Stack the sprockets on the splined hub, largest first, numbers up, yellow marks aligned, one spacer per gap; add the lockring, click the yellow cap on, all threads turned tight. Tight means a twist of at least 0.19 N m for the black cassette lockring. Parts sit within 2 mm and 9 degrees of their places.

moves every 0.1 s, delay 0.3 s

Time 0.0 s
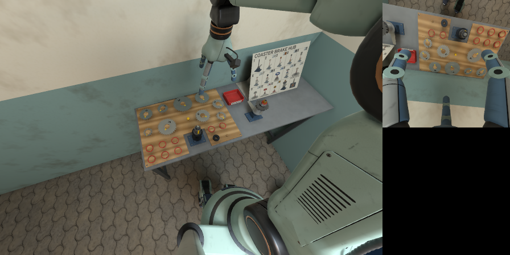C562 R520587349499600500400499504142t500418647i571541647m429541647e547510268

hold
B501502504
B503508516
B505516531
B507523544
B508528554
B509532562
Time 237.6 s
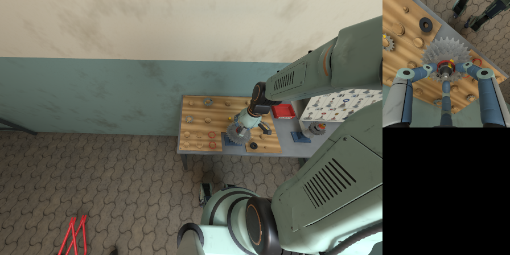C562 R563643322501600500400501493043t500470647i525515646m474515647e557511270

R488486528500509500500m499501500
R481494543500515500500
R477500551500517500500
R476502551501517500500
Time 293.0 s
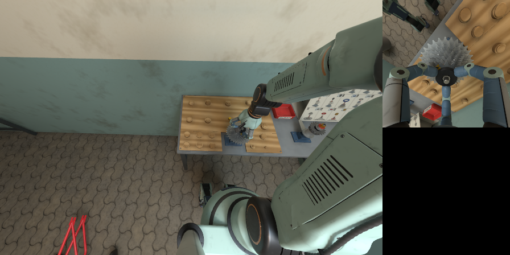C562 R564645322499600500491500600034t500474633i522512632m479513632e558512271

R500500500499554500500
R500500500500553501500
R500500500500554500500
R500500500500555500500
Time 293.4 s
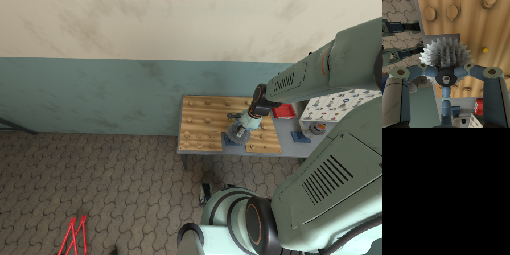C562 R564645322499600500566500575034t500474633i522512632m479512632e558512271

R500500500500554500500
R500500500500554500500
R500500500500553500500
R500500500500554500500
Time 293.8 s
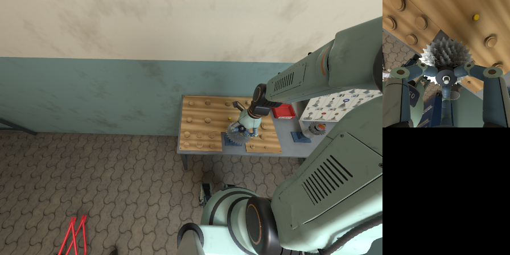C562 R564645322499600500600501504034t500474633i522512632m479512632e558512272

R500500500499554500500
R500500500499554500500t500505498m506495497
R500500500500551500500t500504499i493498497m504497498
R500500500500532500500t500501499i498499499m502499499
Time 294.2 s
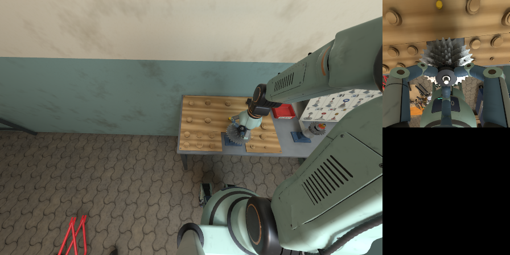C562 R564645322499600501573501431034t500474633i522512632m479512632e558512271

R500500500500512500500t500499500i501500500m499501500
R500499500500499500500t500497500i503501500m498502500
R500497500500491500500t500497500
R500498500500473500500
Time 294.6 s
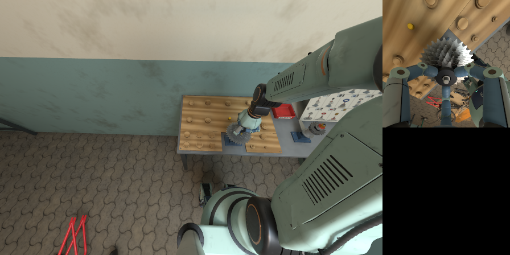C562 R564645322499600500513500401035t500474633i522512632m478512632e558512272

R500499500500455500500i501501500
R500500500500447500500m499500500
R500500500500446500500
R500500500500445500500
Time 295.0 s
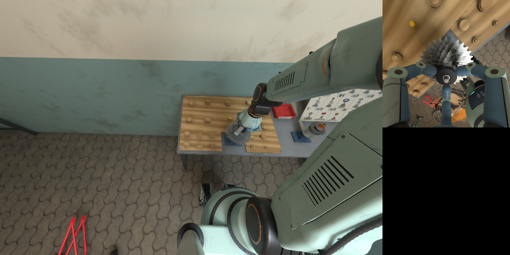C562 R564644322499600500530500405040t500471633i524513632m476514632e558511271

R500500500501446500500t500501500i500501500
R500500500501446500500
R500500500500446500500
R500500500500446500500
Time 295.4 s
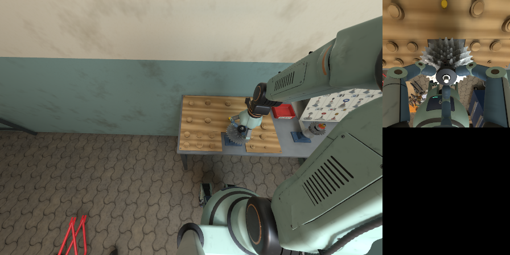C562 R564644322499600500590501456042t500470633i525514632m475514632e558511271

R500500500500446500500
R500500500500445500500
R500500500500445500500
R500500500500446500500
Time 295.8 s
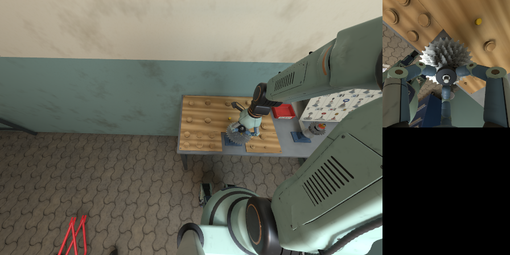C562 R564644322499600500594501534041t500471633i525514633m475514632e558511271

R500500500500446500500
R500500500500446500500
R500500500500445500500
R500500500501446500500
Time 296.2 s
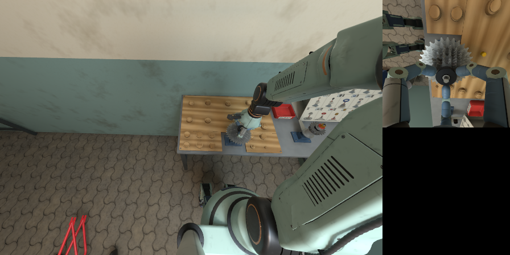C562 R564644322499600500539500592041t500471633i525514633m475514632e558511271

R500500500501446500500
R500500500500446500500
R500500500500446499500
R500500500500445499500
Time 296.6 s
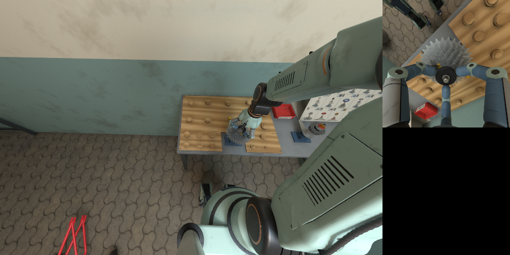C562 R563644322499600500460499592041t500471633i525514633m475514632e558511271

R500500500500445500500
R500500500500446500500
R500500500500446500500
R500500500501445500500
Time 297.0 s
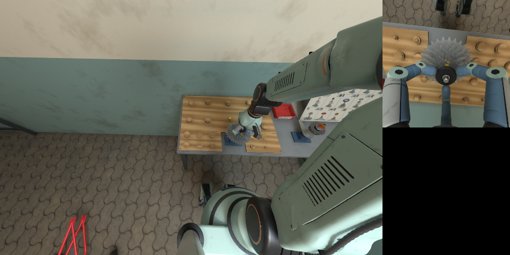C562 R564644322499600500406499534041t500471633i525514633m475514632e558511271

R500500500501445500500t500506500i496497500m504498500
R500500500500446500500
R500500500500450500500m504498500
R500500500500469500500t500499499i500501500m504498500
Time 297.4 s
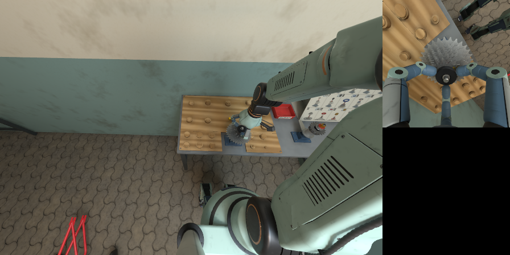C562 R564644322499600500411499455041t500471633i525514633m475514632e558511271

Rt500501498i497499498m503499498
R499501499500498500500t500503498i494497497m505497497
Rt500504498
hold
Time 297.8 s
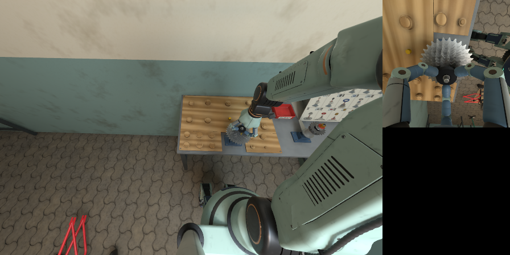C562 R564644322499600500458499409035t500474633i522513633m478513633e558511271

R500500500i495497497
R500500500500504500500t500505498i494496497m506497497
R500500500500523500500t500504498i495496497m505498497
R500500500500543500500t500503499i496497498m504498498
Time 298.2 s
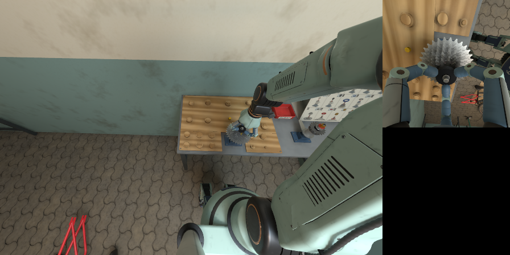C562 R563644322499600500460499408034t500474632i522512632m479512632e558511271

R500501500500553500500i495498498
R500501500499555500500t500504499i494498497m504497498
R500500500499555500500t500504498i493497496m505496497
R500501500500555500500t500505498i492497496
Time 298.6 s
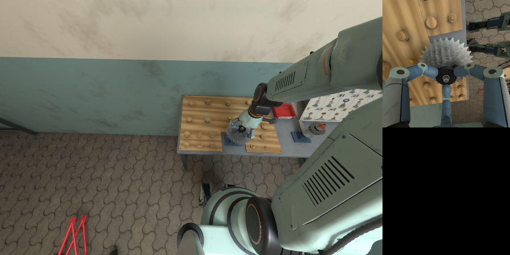C562 R564644322499600500425499433034t500474632i522511632m479512632e558511271

R500501500500556500500
R500500500500555500500
R500500500499554500500
R500501500500554501500
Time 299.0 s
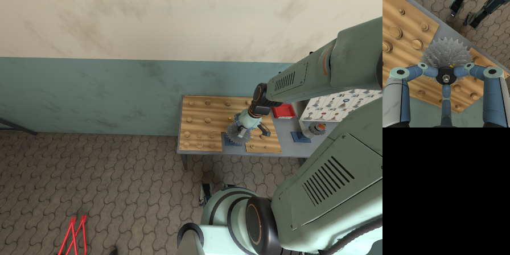C562 R564644322499600500401499510034t500475632i522512632m479512632e558511271

R500500500500555501500
R500500500500555500500
R500500500499555500500
R500500500500555501500
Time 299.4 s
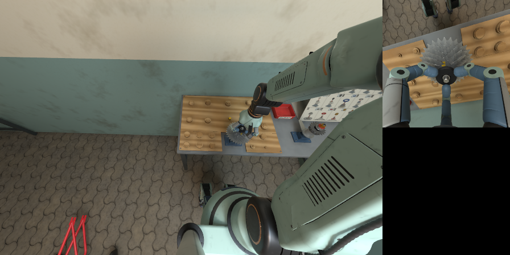C562 R564644322499600500439499579034t500475632i522512632m479512632e558511271

R500500500500555500500
R500500500500555500500
R500500500500555500500
R500500500500554500500
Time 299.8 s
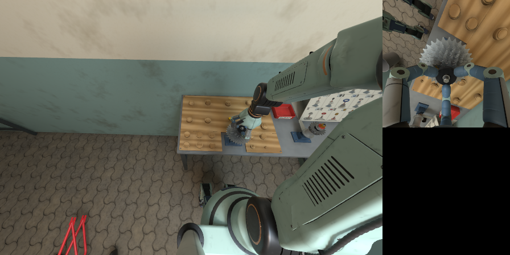C562 R564644322499600500517500599034t500475632i522512632m479512632e558511271

R500500500500555501500
R500500500500555501500t500504498m505495497
R500500500500556500500
R500500500500555500500
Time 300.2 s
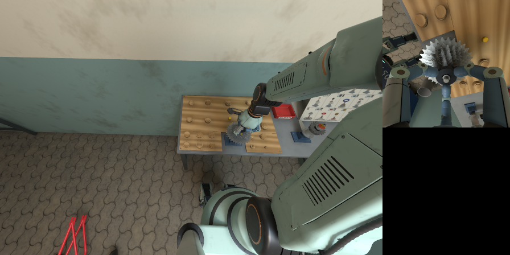C562 R564644322499600500583501556034t500475632i522512632m479512632e558511271

R500500500500555500500
R500500500500555500500
R500500500500554500500
R500500500500555500500
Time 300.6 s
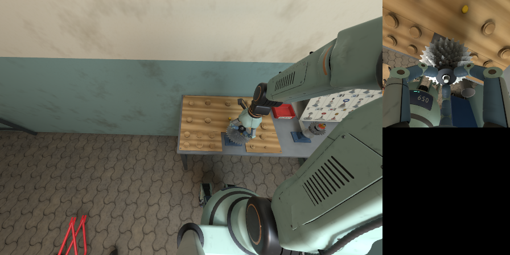C562 R564644322499600500597501476034t500475632i522512632m479512632e558511271

R500500500499555500500
R500500500499551500500t500503499i494498497m504496498
R500500500500532500500t500501499i498499499m501499499
Rt500499500i501500500m499501500
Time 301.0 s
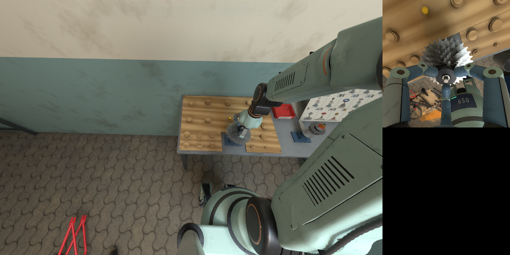C562 R564644322499600500549501413034t500474632i522512632m479512632e558511271

R499501500500499500500t500496500i503502500m497502500
R499501500500491500500
R500501500500473500500
R500500500500455500500
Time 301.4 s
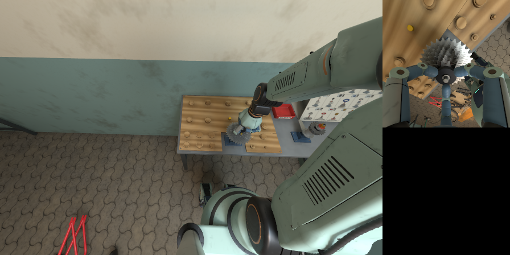C562 R564644322499600500513500401035t500474632i522512632m478512632e558511271

R500500500500447500500
R500500500501446500500
R500500500501446500500
R500500500500446500500i500501500m499501501
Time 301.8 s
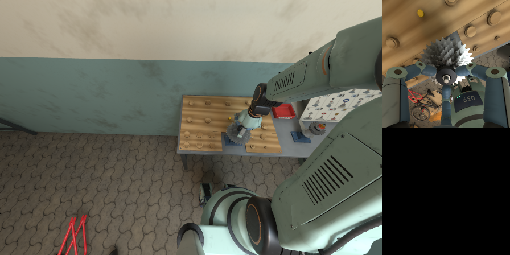C562 R563644322499600500557500418041t500470632i525514632m476514632e558511271

R500500500500446500500t500501500
R500500500500446500500
R500500500500446500500
R500500500501446500500
